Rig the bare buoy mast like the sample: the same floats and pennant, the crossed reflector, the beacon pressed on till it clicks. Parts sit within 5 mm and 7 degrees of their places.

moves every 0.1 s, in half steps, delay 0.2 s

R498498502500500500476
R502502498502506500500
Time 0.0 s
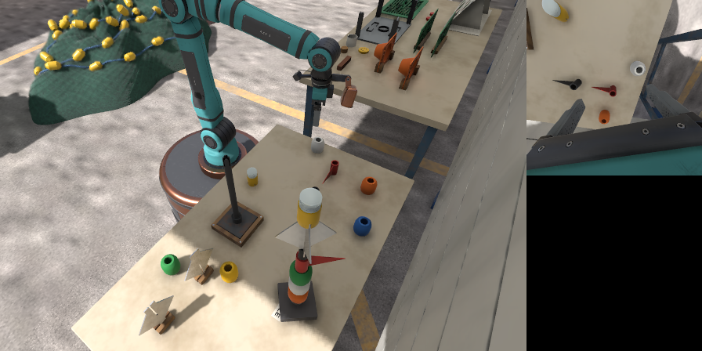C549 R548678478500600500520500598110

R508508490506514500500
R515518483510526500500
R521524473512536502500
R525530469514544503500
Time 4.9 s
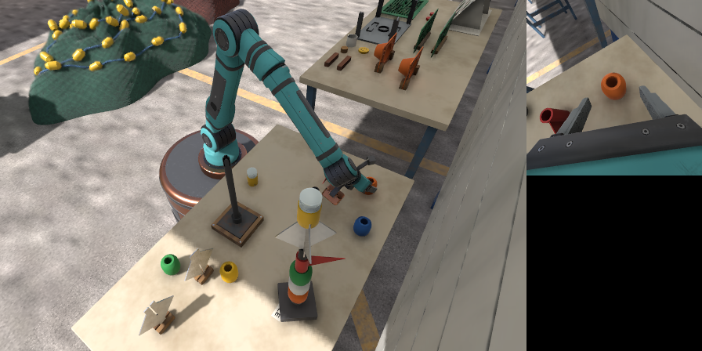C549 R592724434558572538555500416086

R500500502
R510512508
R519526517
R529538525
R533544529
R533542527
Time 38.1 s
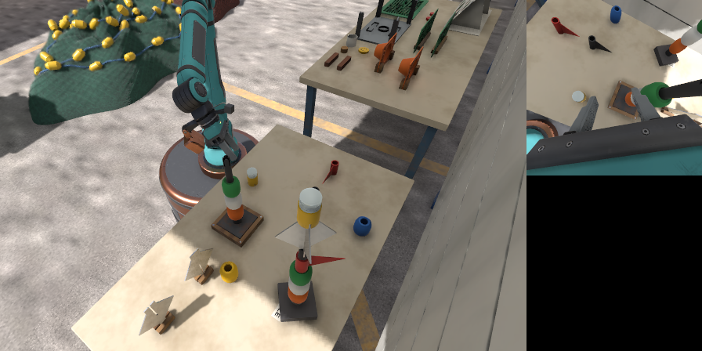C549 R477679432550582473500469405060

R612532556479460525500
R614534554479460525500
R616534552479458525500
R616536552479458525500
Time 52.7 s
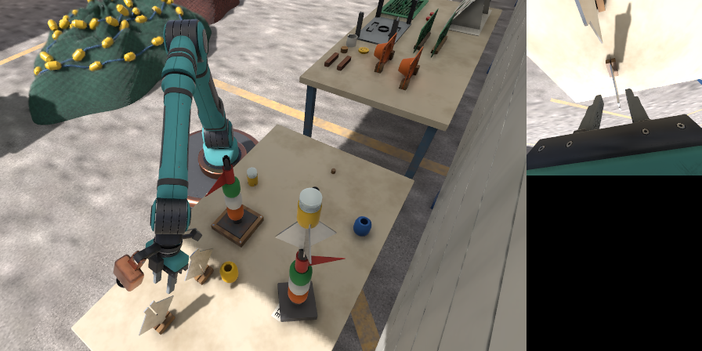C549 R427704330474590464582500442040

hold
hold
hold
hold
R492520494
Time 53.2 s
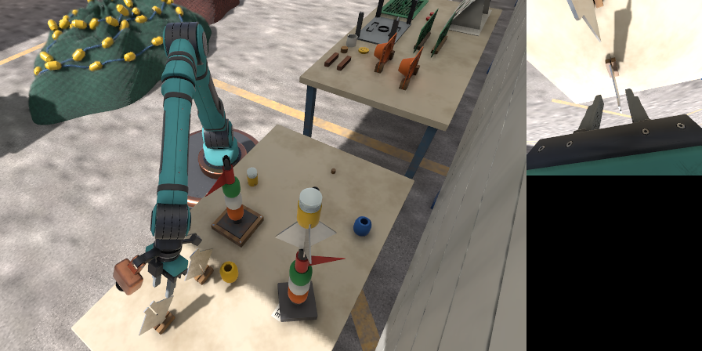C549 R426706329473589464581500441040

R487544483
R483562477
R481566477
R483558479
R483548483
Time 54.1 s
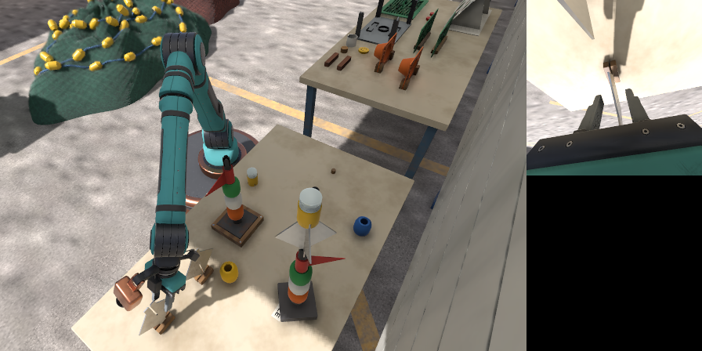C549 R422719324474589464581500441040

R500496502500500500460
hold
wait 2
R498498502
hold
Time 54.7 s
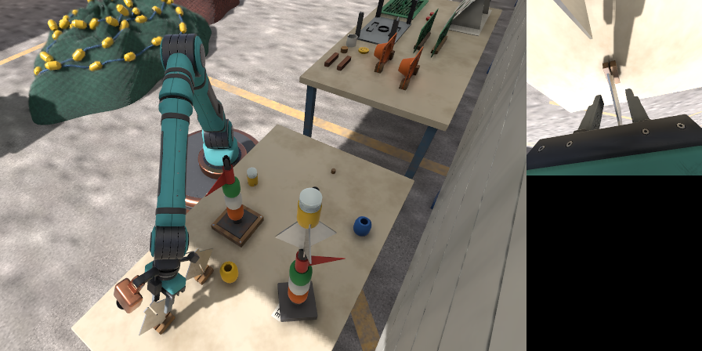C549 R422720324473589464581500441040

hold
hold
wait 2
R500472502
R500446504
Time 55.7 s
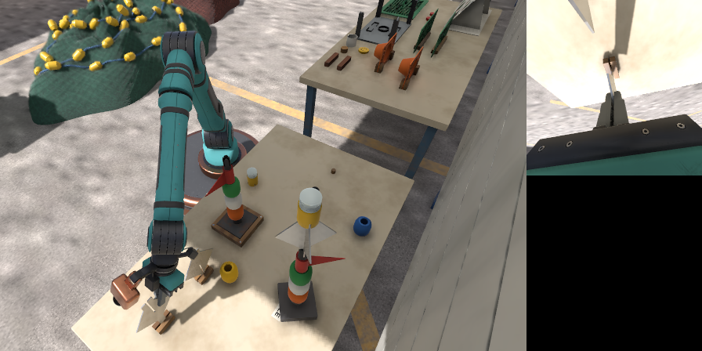C549 R423713325473589464581500441002

R541378572
R547380580500502500500
R551384586
R553388590
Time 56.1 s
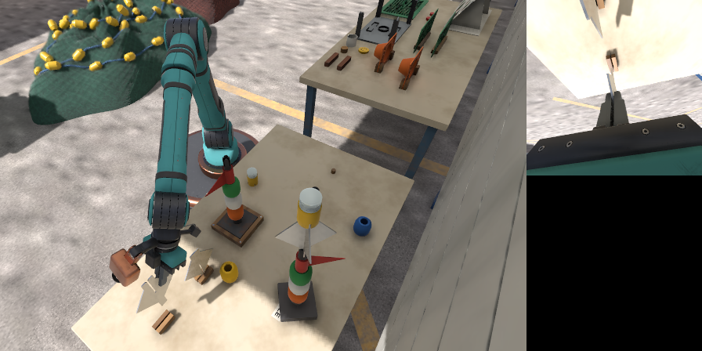C549 R428695333473589463581500441002

R555390592
R554392594
R556392594
R556394596500500500500
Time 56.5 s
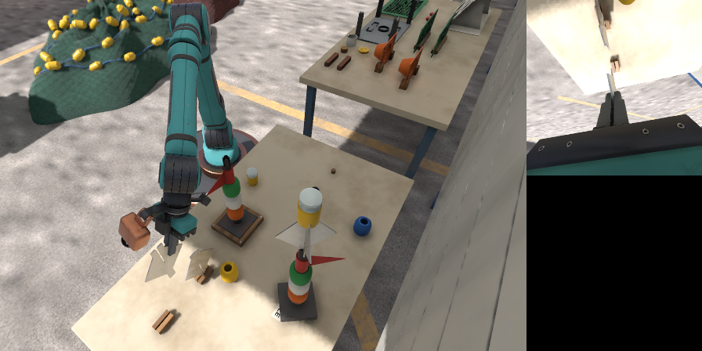C549 R436678346473589464581500441002

R556394598
R556396598
R556398598
R556398598
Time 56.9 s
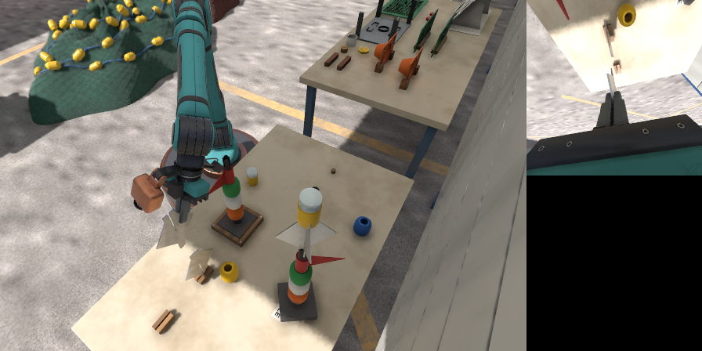C549 R445662360473589464581500441002

R556400600
R558400600498500500500
R558402602
R558404604
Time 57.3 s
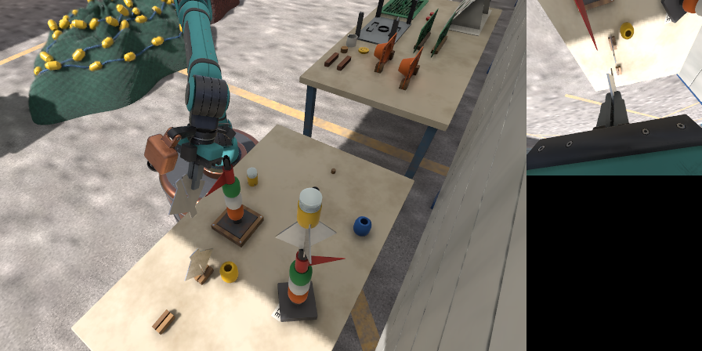C549 R454647375473589464581500441002

R558406606
R560412608
R562426610
R560442608502500498500
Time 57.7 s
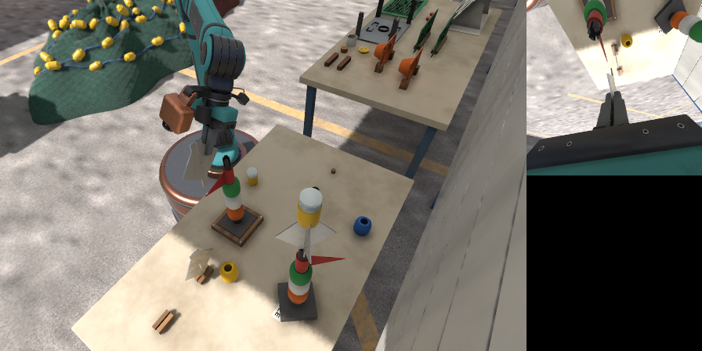C549 R465632392472589463581500441002

R551474592
R535502569
R520514541
R509512520
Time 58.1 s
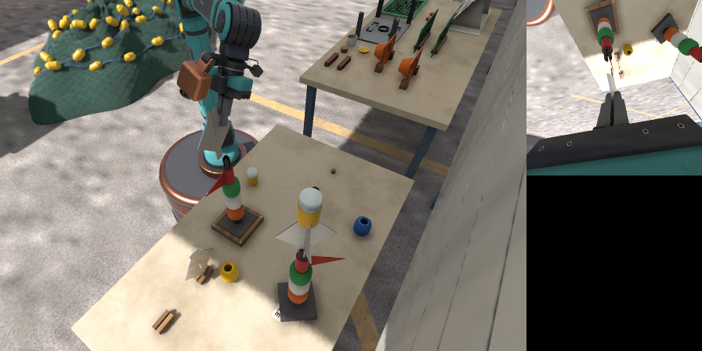C549 R472625406473589463581500441002

hold
R500500504
hold
hold
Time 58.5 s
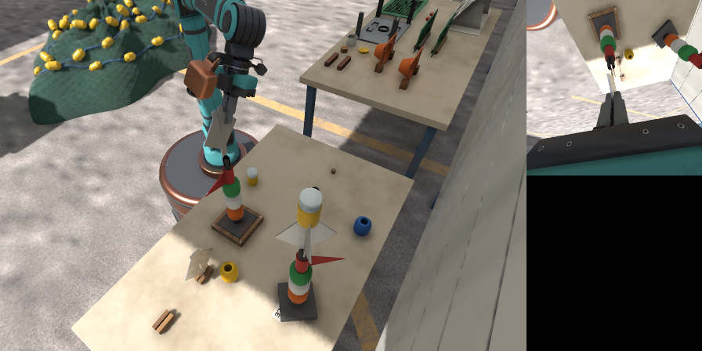C549 R474627409473589464581500441002

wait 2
R498508504
R498518506
R498526506
R500528504
R500530504
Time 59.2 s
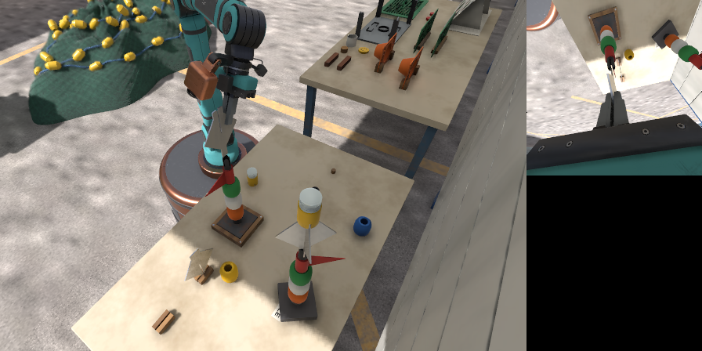C549 R474628409473589464581500441002

R498532502
R498534504
R498532502
R498524504
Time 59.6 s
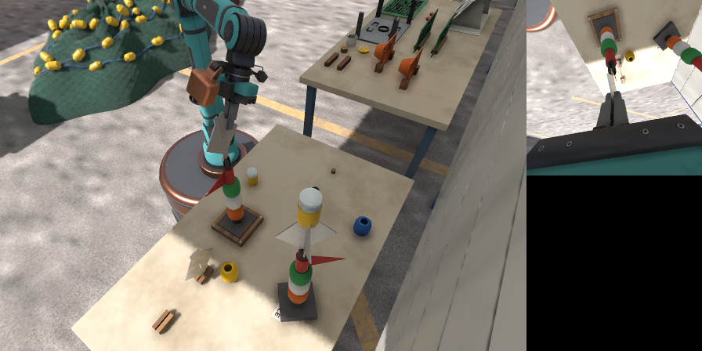C549 R475633409473589464580500441002

hold
hold
R498500502
hold
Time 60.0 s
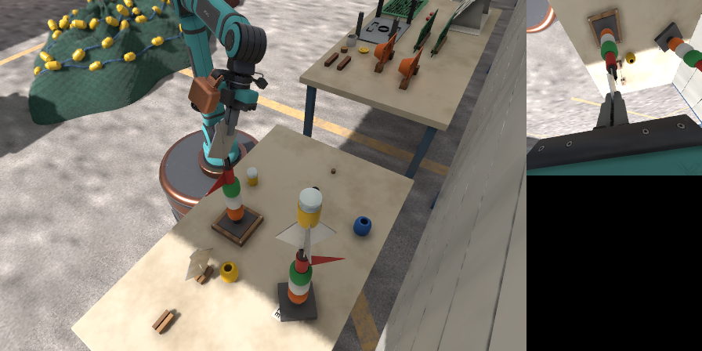C549 R474638410473589463581500441002

hold
R498498502500500500500
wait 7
R498498502500500500538
hold
hold
hold
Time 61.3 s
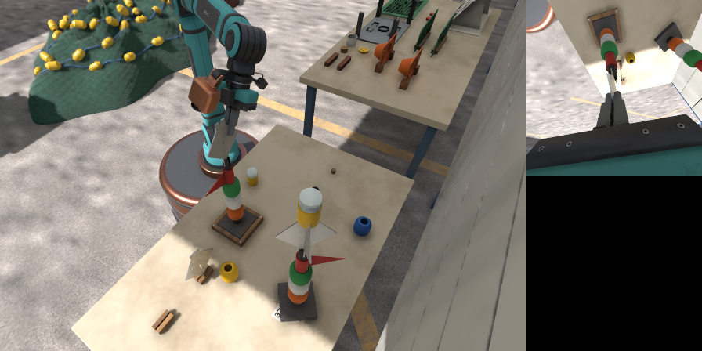C549 R474638410473589463581500441008

R500492504
R506476512
R511456518
R517436527502500500500
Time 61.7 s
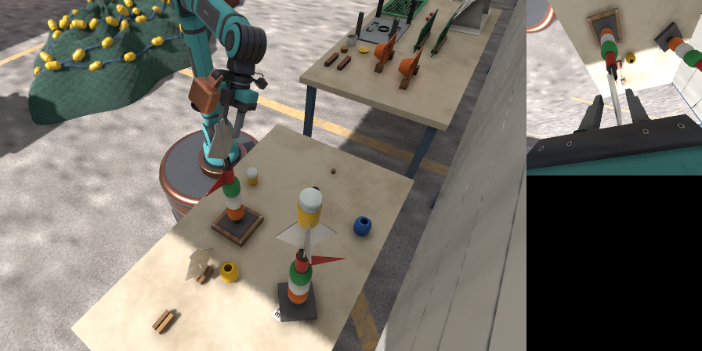C549 R475638410473589463581500441040

R519428529502496500500
R515428523502484500500
R508434512502472502500
R500442500502462502500
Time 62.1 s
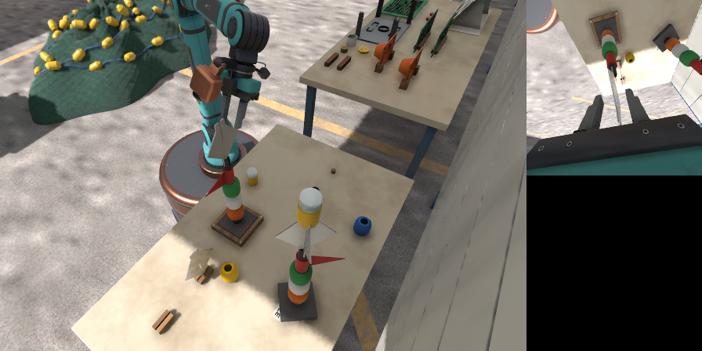C549 R477630412473589464581500441040

R494450490504456502500
R489458480504454502500
R485464471504452502500
R483472465502452502500
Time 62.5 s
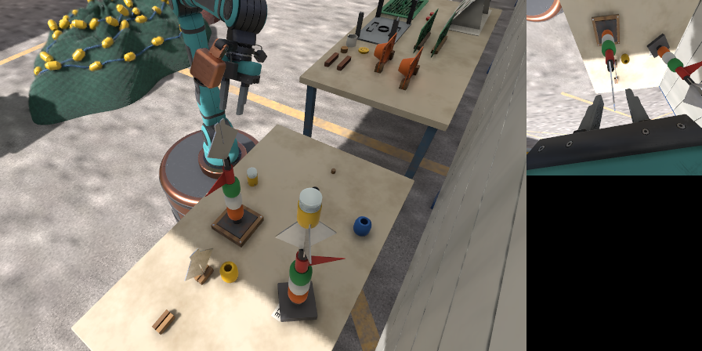C549 R478621413479589461589502455040

R481478461502454502500
R481486463500458502500
R485490469500466502500
R489494482500478502500
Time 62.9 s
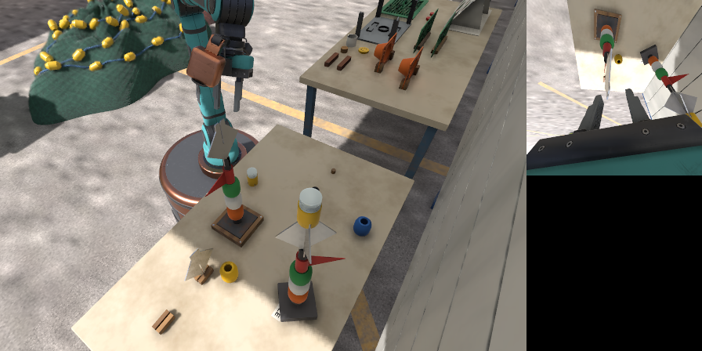C549 R476617408488590459598504479040

hold
hold
hold
hold
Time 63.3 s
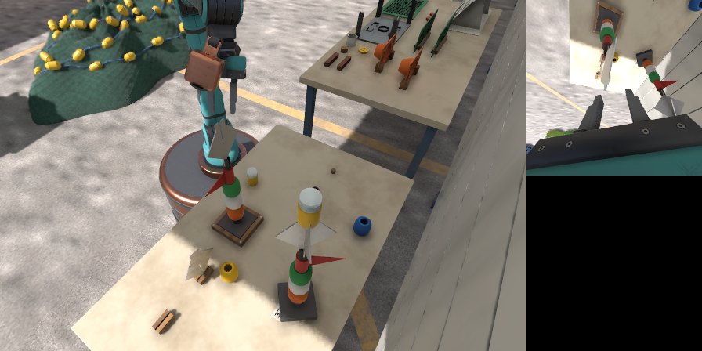C549 R474616404493590458600505494040

R498498502
hold
hold
R498498504
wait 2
R494498492500490500500
R489500480500478500500
R483506465502466500500
R480512453502456500500
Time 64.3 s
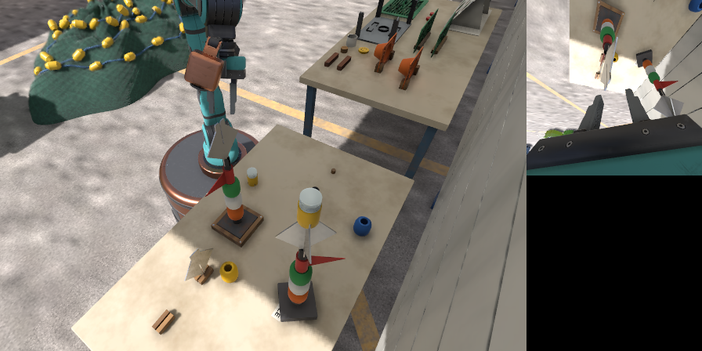C549 R474616404493590457600505495040

R476520445502450500500
R476528443502448500500
R474534443502448500500
R474540443502446500500
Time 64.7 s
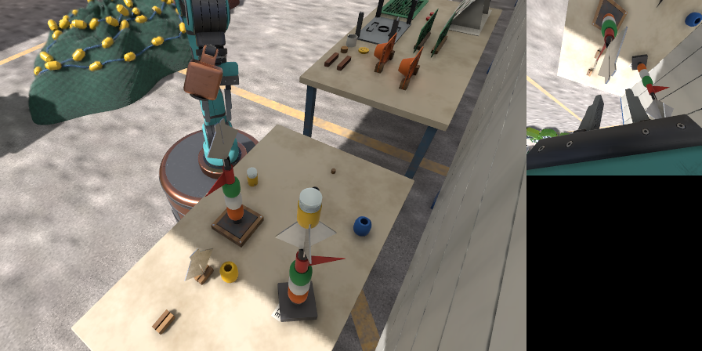C549 R471618398502591458599505515040

R472546443502446500500
R472550445502446500500
R472554445502446500500
R472556447502446500500
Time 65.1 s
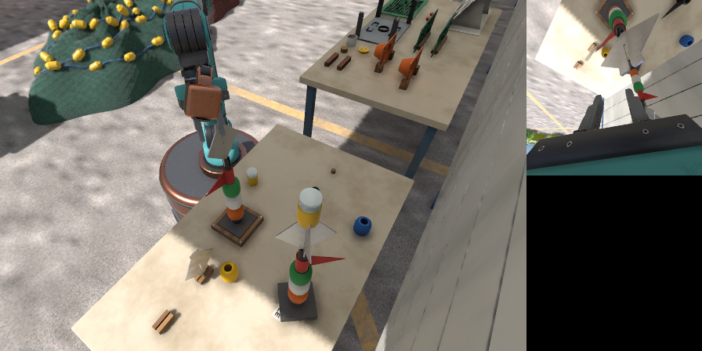C549 R468624389513591462590505543040

R470560449502446500500
R470562451502446498500
R470564453502446498500
R470566453502446498500
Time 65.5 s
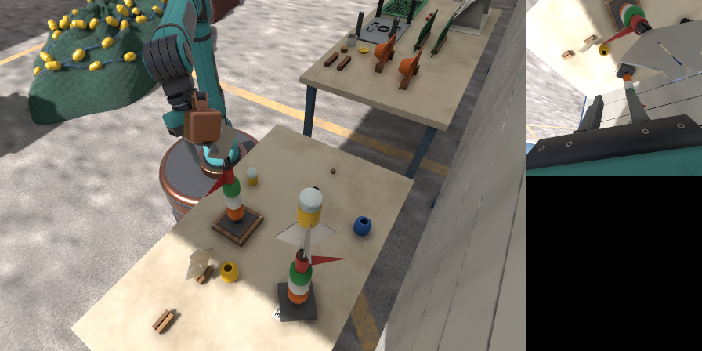C549 R464633380523592468575505566040

R468568453502446498500
R468570455502446498500
R468572457502448498500
R468574457502448498500
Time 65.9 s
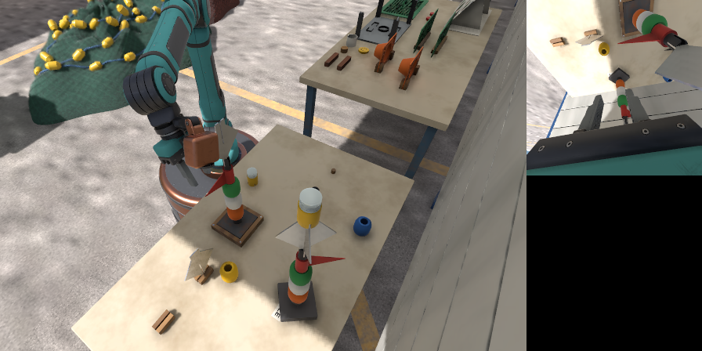C549 R459643372531592477553503585040

R468574459502446500500
R468574459502446500500
R467574461502446498500
R467574461502446498500
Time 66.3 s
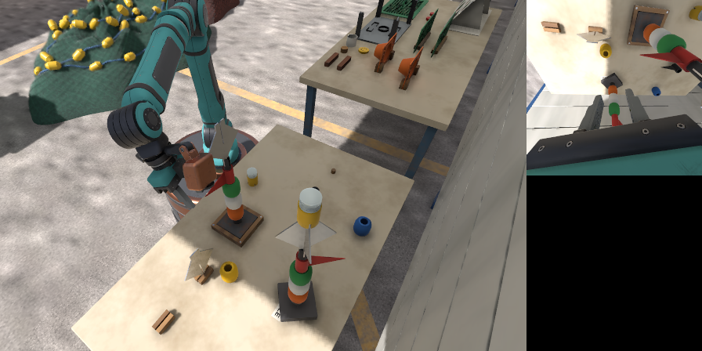C549 R455654365537592488527502596040

R467574461502446498500
R467574463502446498500
R469574463500446498500
R467576465502446498500
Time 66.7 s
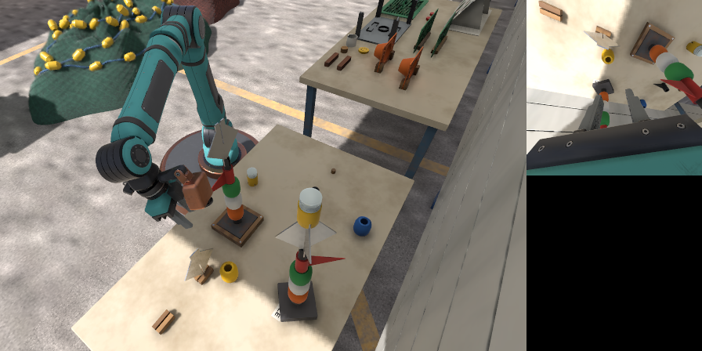C549 R450666359539592500499501600040

R467576467502446498500
R467576467502446498500
R469576469502448498500
R471576471502448498500
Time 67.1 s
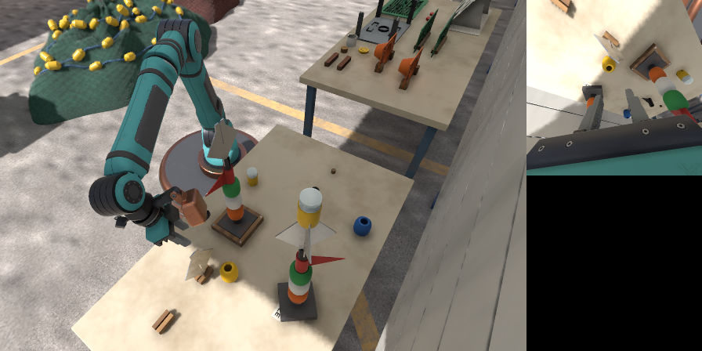C549 R445678353538592512470500595040

R473576475502446500500
R475576477500446500500
R479576483500446498500
R480574487502450498500
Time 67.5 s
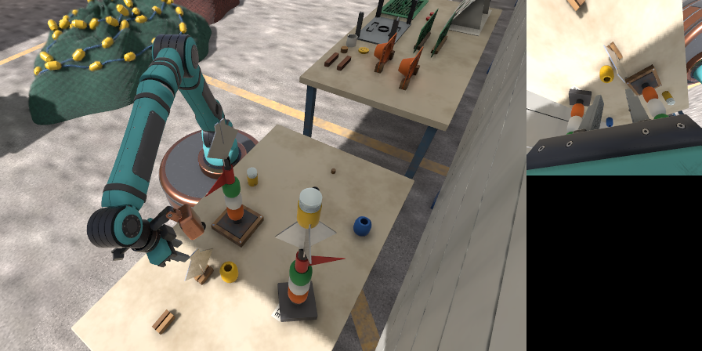C549 R440691348534591524442500581040

R486564493502458498500
R490552498502466500500
hold
R498516502500488500500
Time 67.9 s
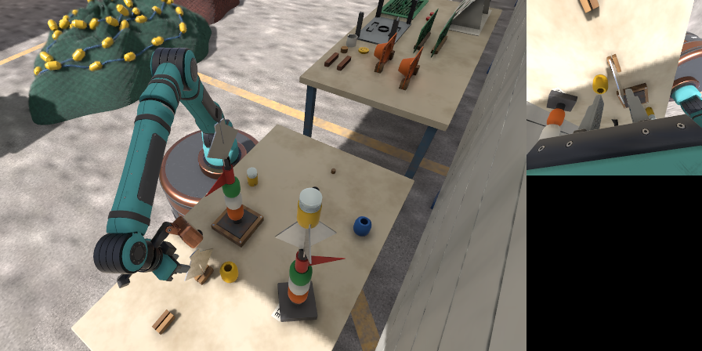C549 R438702346528591532425500566040

hold
hold
hold
hold
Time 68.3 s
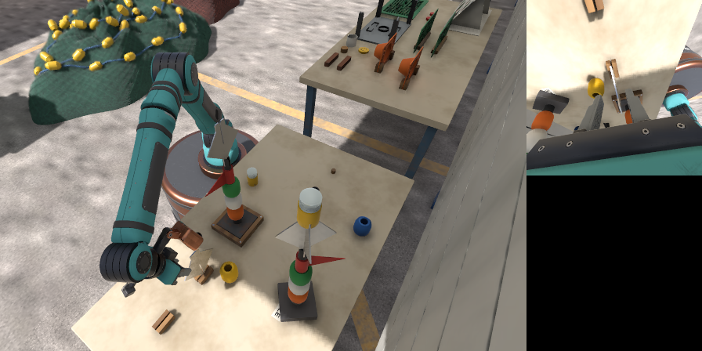C549 R437706345525590535419500558040

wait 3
R500496502
hold
hold
R504520510
R509542518
R513560527
R515562527
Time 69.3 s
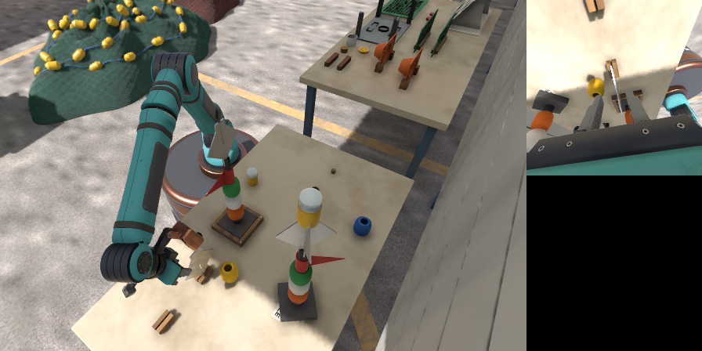C549 R438706346525590535419500558040

R513556525
R511548522
R507532516
hold
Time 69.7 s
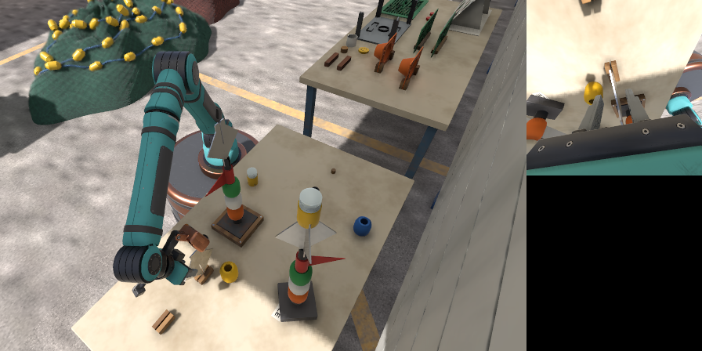C549 R440716349525590535419500558040

hold
hold
hold
R498498502500500500460
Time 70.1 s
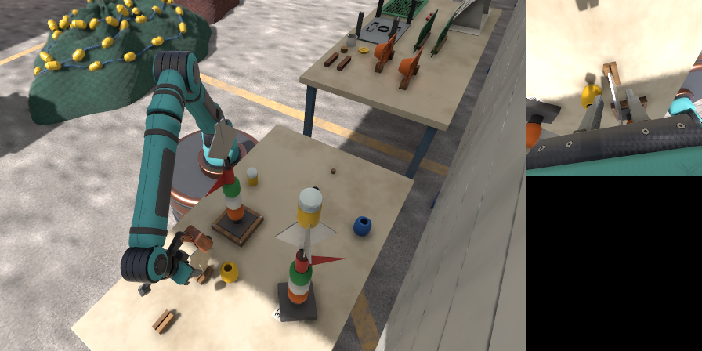C549 R441720351525590535419500558040

hold
hold
hold
hold
